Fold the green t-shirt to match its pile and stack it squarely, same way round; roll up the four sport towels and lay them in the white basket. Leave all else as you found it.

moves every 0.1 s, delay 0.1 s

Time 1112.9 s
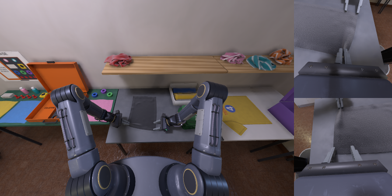C548 R511694343426567508510500599049e566579324 L458693348574567503504500400004e413580321 E500548

hold
hold
hold
R501502499500500499496
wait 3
R500501499
hold
R500502499500500500495
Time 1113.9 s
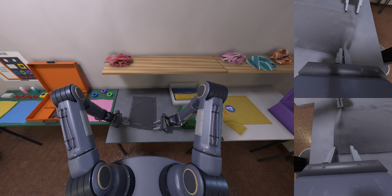C548 R511694343426567508510500599045e566578324 L458693348574567502504500400004e413580321 E500548

hold
hold
hold
R501501499500500499495
hold
R501502498500500499497
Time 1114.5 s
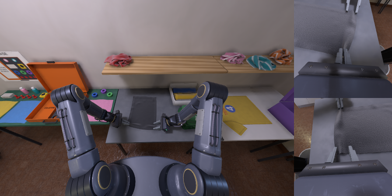C548 R511694343426567508510499599036e566579324 L458693348574567502504500400004e413580321 E500548

hold
R500502498500500500497
hold
hold
R500502499499500499500
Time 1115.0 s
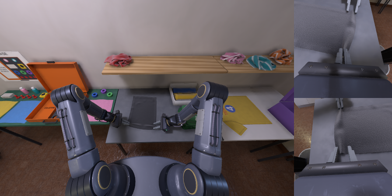C548 R511694343426566508510499599030e566579324 L458693348574567502504500400004e413580321 E500548

R501501499499500499495
hold
R501502498500500499497
hold
R500502498500500499497
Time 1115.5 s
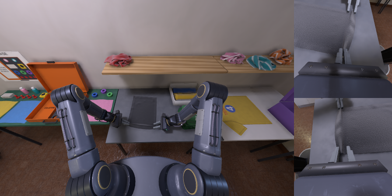C548 R511694343426567508510499599023e566579324 L458693348574567502504500400004e413580321 E500548

hold
hold
hold
R501502499500500500495
hold
R500501499500500499497
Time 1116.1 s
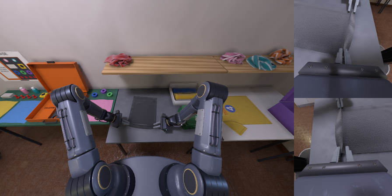C548 R511694343426566508510499599016e566579324 L458693348574567502504500400004e413580321 E500548

R500502499
R500502499499500499496
hold
hold
hold
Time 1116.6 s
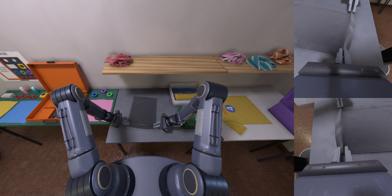C548 R511694343426567508510500599011e566579324 L458693348574567502504500400004e413580321 E500548

R501502498500500500496
hold
R501501499
R501502499
hold
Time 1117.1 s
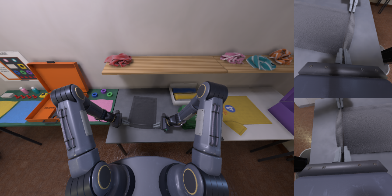C548 R511694343426566508510500599007e566579324 L458693348574567502504500400004e413580321 E500548

hold
hold
hold
hold
hold
hold
R501501499
hold
R501502499
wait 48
R500499499500500500500
hold
hold
hold
R500500499500500500497
hold
hold
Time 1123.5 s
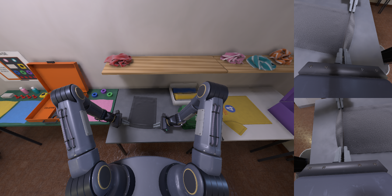C548 R511694342425566508510500599006e566579324 L458693348574567502504500400004e413580321 E500548

R500500499500500500507
R501500499500500500490
hold
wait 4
R500494502 L500493499500503499500
R501486504501499500500 L500484500500506497500
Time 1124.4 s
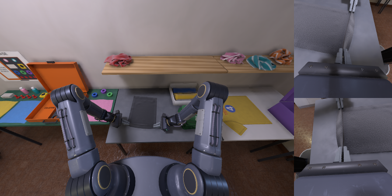C548 R511693343425566508510500599004e566578323 L458692348575567501502500400004e414579320 E500548

R501474507501497503500 L501473502501507495500
R501464509500497506500 L501465503500505494500
R501459510500497507500 L501460505500502493500
R501457510501497508500e501481486 L502458506500500492500e499484488
R501456510501498509500e502483486 L501457506500499491500e499485488
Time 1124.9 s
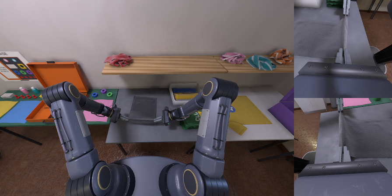C548 R512675348419559505505500600004e566568316 L459674351582558496495501400004e413571315 E500548

R501455511500498510500e504486487 L501455507500499490500e497486487
R501457510500498511500e507490489 L501456506500499489500e495489488
R502456510501498512500e508491489 L501456506499498488500
R502457508501499511500 L501457506499499488500
R501456509500499511500 L501456507500499488500
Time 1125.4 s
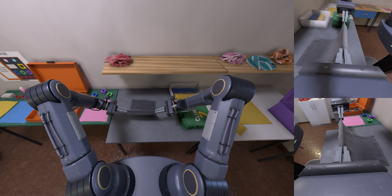C548 R512653353410544503503499600004e569562310 L459653354591542498498500400004e412565309 E500548

R501455508500498512500 L500455506500499488500
R501456507500498512500 L500456506500499489500
R501456506500499511500 L500456505500499490500
R501456505500500510500 L500455504500499490500
R500455505500500510500e501492490 L499455504500500490500e501492492
